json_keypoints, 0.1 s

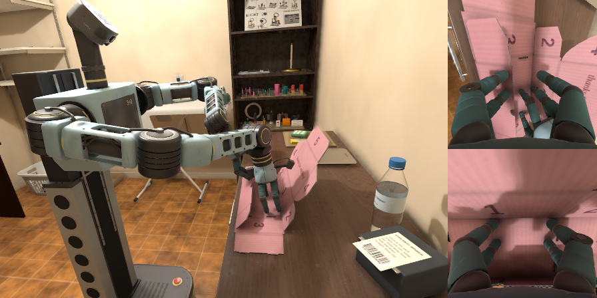R 584 -34 821, 20 0 -98, 1 -100 0, 75, tips 19 -46 131, 19 46 131, -19 45 131, -19 -46 131. L 529 76 872, 57 0 -82, 82 0 57, 44, tips 19 30 131, 19 -30 131, -19 -29 131, -19 30 131. Base. Camera 566 -741 1270, -16 92 -36, 99 15 -7
{"right": {"points": [560.5, -34.6, 938.5, 584.1, 13.4, 821.0, 584.8, -81.5, 820.8], "thumb": [18.6, -45.5, 131.3], "index": [18.6, 45.6, 131.5], "middle": [-18.6, 45.1, 130.8], "ring": [-18.6, -45.7, 131.3]}, "left": {"points": [460.7, 75.8, 970.4, 554.9, 76.0, 889.6, 502.5, 76.1, 853.5], "thumb": [18.7, 30.0, 131.2], "index": [18.6, -29.8, 131.0], "middle": [-18.6, -28.9, 130.8], "ring": [-18.6, 30.4, 131.4]}, "base": [0.0, 0.0, 0.000]}

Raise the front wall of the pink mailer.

{"right": {"points": [559.9, -33.8, 928.9, 583.5, 13.9, 811.3, 584.4, -81.3, 811.4], "thumb": [18.6, -45.7, 131.3], "index": [18.6, 46.0, 131.4], "middle": [-18.6, 44.9, 132.0], "ring": [-18.6, -48.9, 132.1]}, "left": {"points": [463.2, 76.6, 968.0, 555.6, 76.7, 886.1, 508.0, 76.7, 852.9], "thumb": [18.7, 29.8, 131.1], "index": [18.6, -24.0, 130.1], "middle": [-18.6, -25.2, 130.3], "ring": [-18.6, 30.5, 131.3]}, "base": [0.0, 0.1, 0.000]}
